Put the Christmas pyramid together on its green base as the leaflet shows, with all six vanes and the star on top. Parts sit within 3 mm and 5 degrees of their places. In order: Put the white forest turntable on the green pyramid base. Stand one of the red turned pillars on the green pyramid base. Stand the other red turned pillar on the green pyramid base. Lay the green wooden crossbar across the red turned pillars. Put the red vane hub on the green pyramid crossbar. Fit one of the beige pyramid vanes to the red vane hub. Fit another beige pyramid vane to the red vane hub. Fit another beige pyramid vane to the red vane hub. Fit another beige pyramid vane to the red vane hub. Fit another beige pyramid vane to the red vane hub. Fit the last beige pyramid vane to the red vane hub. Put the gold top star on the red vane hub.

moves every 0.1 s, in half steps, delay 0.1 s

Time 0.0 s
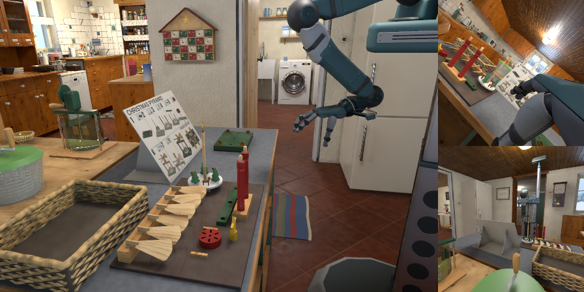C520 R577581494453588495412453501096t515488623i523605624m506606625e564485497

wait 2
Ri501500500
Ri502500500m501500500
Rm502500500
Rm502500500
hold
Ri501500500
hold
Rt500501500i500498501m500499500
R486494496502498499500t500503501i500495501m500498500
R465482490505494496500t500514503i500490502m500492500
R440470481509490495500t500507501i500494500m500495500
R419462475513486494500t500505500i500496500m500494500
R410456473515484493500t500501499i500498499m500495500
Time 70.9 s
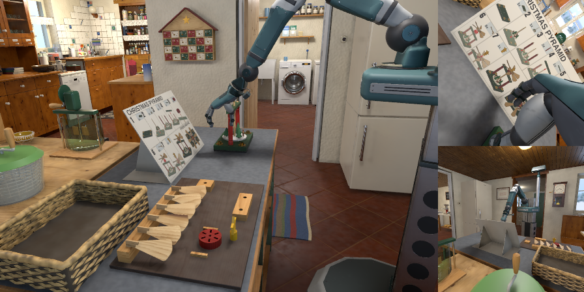C520 R500583548503598517400502508066t515506624i521588626m504587625e577458524

hold
hold
B502500506
B506500517
B512500530
B516501542
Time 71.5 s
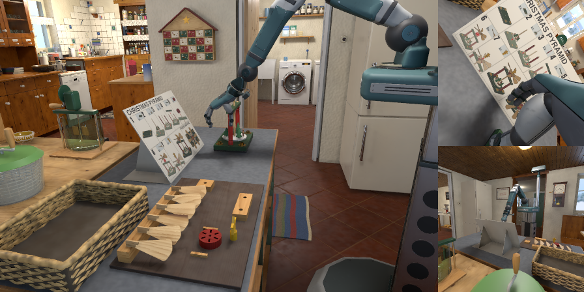C520 R498582545503598517400502506066t515506624i521588626m504587625e575458523

R499502498 B520501553
B523501561
R500500498500500500500 B527502568
B529502575
B530502579
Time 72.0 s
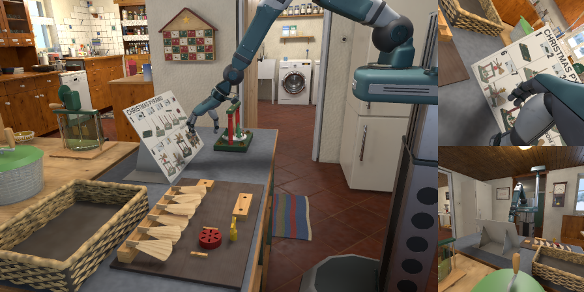C520 R481582517499598517401502487066t515506624i521588626m504587625e561458511

B531502580
R502498498 B531502582
B531502580
B529502575
B526502569
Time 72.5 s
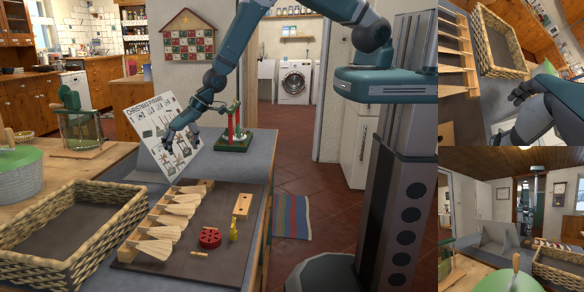C520 R467583472494598517409502459066t515506624i521588626m504587625e546458489

B523502561
B520501551
R499500502 B516501540
B511501530
R501498503 B507501518
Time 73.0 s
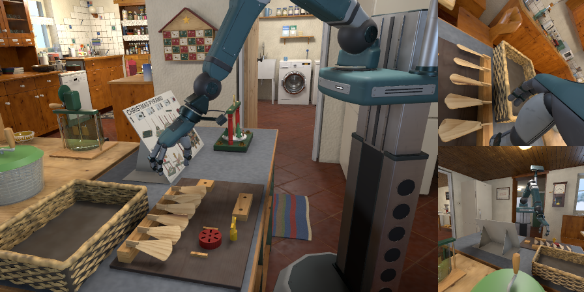C520 R465583440491598515419502442066t515506624i521588626m504587625e539458471

hold
R499500502
R499500502
hold
hold
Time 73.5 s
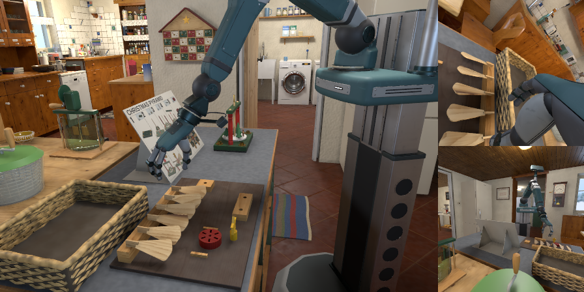C520 R466582433491598515421502438066t515506624i521588626m504587625e538458468

hold
R515502483498498499500 B500500500
R531504464496496498500
R545514448496494498500
R549524439496492498500
R548536441495492497500
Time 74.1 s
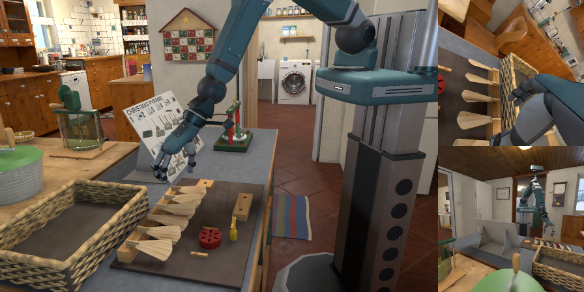C520 R471584427491599513423501436066t515506624i521588626m504587625e540458465

R546544445495494497500
R546548446495494497500
R546548446496494498500
R544548446496492498500
R543548447496494498500
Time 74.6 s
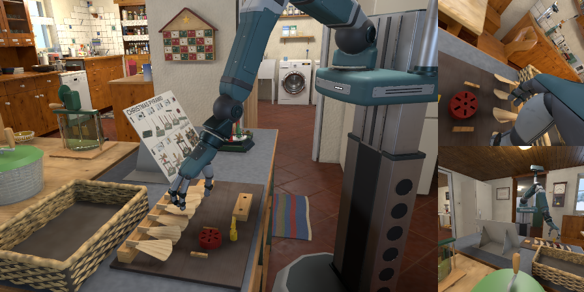C520 R483595413492599509427500432066t515506624i521588626m504587625e541465455

R537540456497494496500
R530532465
R520520476498498499500
R513512486
hold
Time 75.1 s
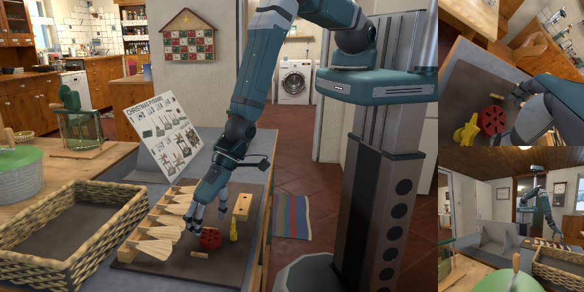C520 R491604403494600507430501429066t515506624i521588626m504587625e543473448

R503500499500500500500
R500500500
hold
R500502500
R500510500
R499520502i500499499
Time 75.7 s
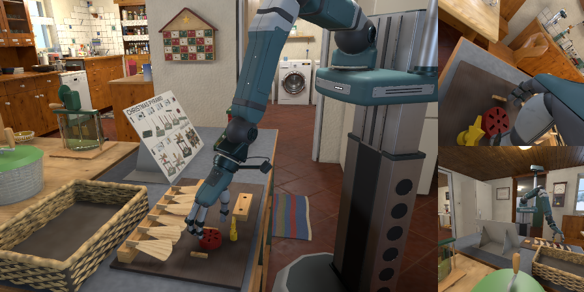C520 R492605402494600506430500428066t515506624i521588626m504587625e543474448

R498530504
R496534503499500502500t500502500i499500500
R498532504t500501500i500500501m500499500
R499522502
R499512502i500499500
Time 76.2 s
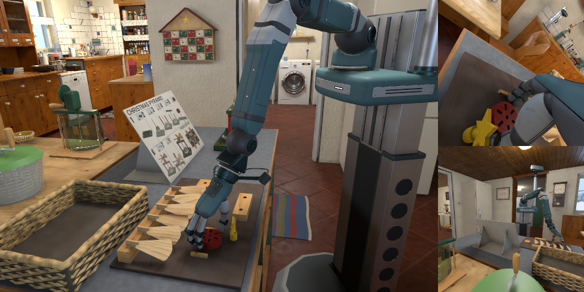C520 R491613402494600506430500428065t515507624i521587626m504587625e541480447

R500504500
hold
Rt500505500i500496500m500495500
hold
Rt500505500i500495500m500495500
Rt500505500i500495500m500495500
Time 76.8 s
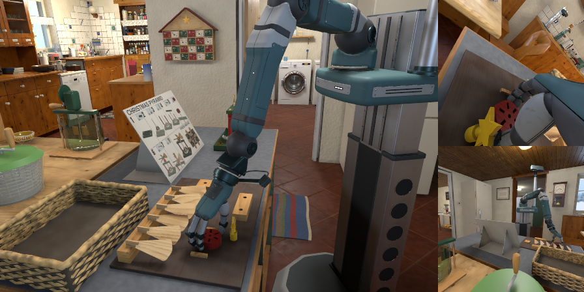C520 R491614402493600506430500428058t515510624i521583626m504583625e541482447

Rt500504500i500495500m500495500
Rt500504500i500495500m500495500
Rt500502500i500499500m500499500
Rt500509499i500496499m500499499
Rt501515498i500492499m500497499
Rt501517498i500490499m500495499
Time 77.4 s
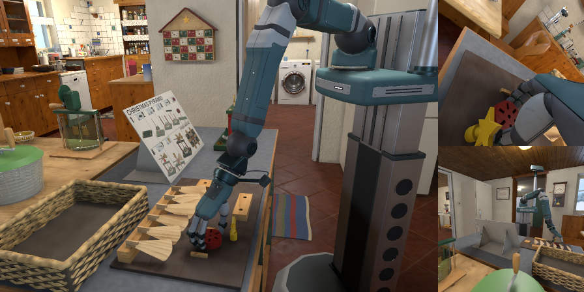C520 R491614402493600506430500428051t515513624i521579626m504579625e541481447

Ri499489499m500493499
R500496500t501516498
R500490500i499489498
R500486500
R499482502
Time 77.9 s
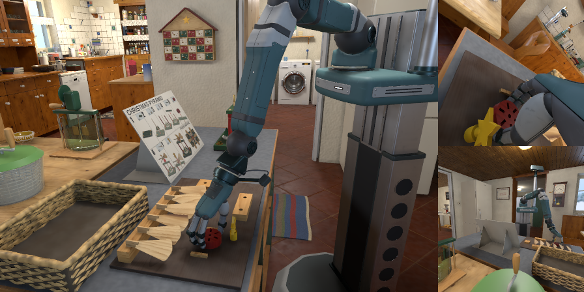C520 R491613402493600506430500428049t515514624i521578626m504579625e541481447

R499478502
R500474500
R500474500
R500476500
R500484500
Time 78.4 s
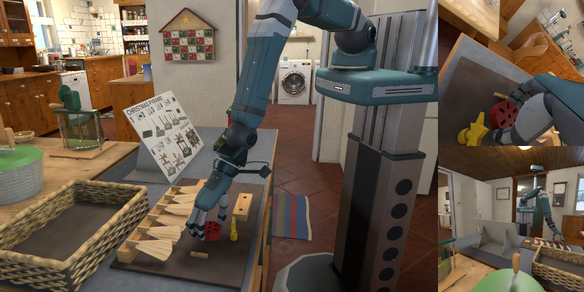C520 R491607402493600506430499428049t515514624i521578625m504578625e542476448

R500490500
hold
hold
hold
R503492526500504500500
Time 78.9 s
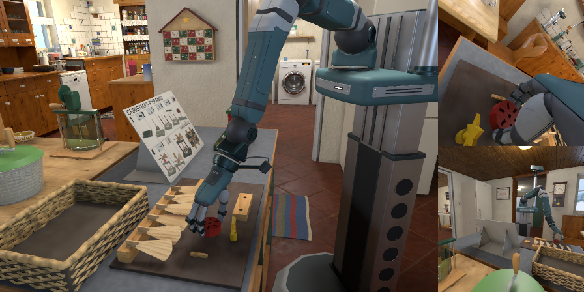C520 R491605402493600506430500428049t515514624i521578625m504578625e543474448

R505484554500508500500
R509474579500512500500
R512472596500514500500
R513470604501516498500
R512470605501516498500
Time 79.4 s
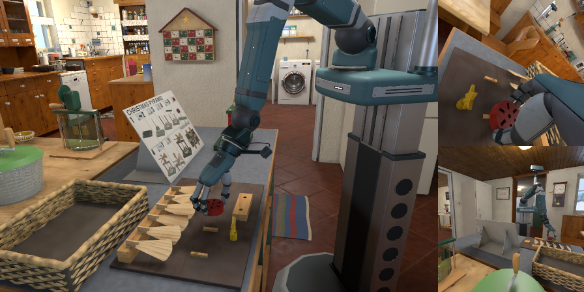C520 R494600420494600506424499435049t515514624i521578625m504578625e542466454

R511468607501518498500
R511468607500518500500
R511468607500520500500
R510470609503520499500
R510470609503522499500
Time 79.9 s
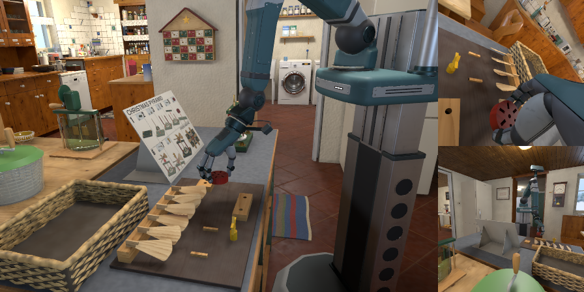C520 R497592446495600507414499449049t515514624i521578625m504578625e541454468

R510470609501522498500
R510468609500524500500t500517498
R510468609500526500500
R510470609501526498500
R509470611503526499500
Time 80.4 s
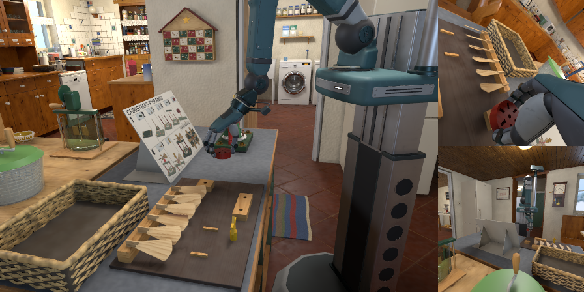C520 R500583473497600508405500468049t515514624i521578625m504578625e543445484

R509470611503526499500
R512468610502528501500
R512468610500530500500
R511468612501530498500
R511470612503530499500
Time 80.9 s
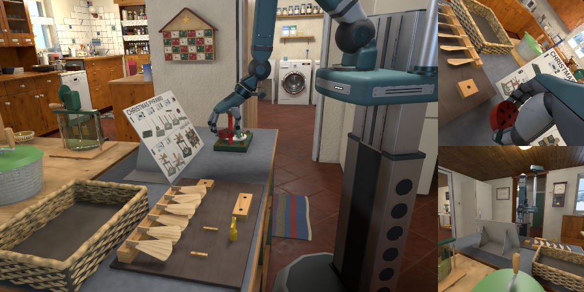C520 R503576497499600508401500490049t515514624i521578625m504578625e549437500

R511468612502528501500
R513468612503530499500
R513468612501530498500
R513468612501528498500
R513468612503528499500
